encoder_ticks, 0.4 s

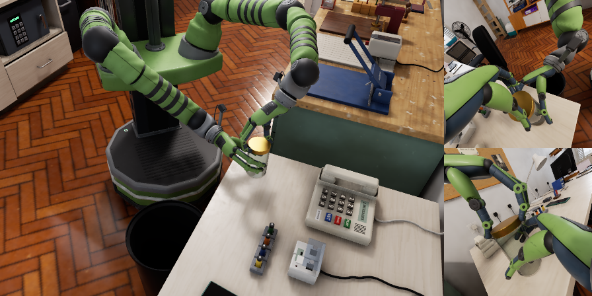R joints 1 69 23 99 -3 -55 22, 754 125 799, 46 79 -41, 89 -40 23, 70, tips 14 0 146, 23 85 144, 6 86 144. L joints 20 66 58 60 -39 67 -61, 758 115 875, 1 1 -100, -10 99 1, 67, tips 15 -1 145, 22 -82 144, 6 -83 144. Torso joints 371. Camera 1476 -348 1621, -67 31 -68, 39 92 4
2061,2829,2315,3175,2010,1419,2303,70,14,0,146,23,85,144,6,86,144,2281,2796,2706,2730,1610,2810,1352,67,15,-1,145,22,-82,144,6,-83,144,371

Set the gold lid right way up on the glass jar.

2062,2830,2315,3175,2004,1415,2305,56,15,23,148,22,65,141,5,73,141,2157,2904,2720,2430,1616,3123,1012,52,17,-30,148,21,-62,140,6,-73,142,371
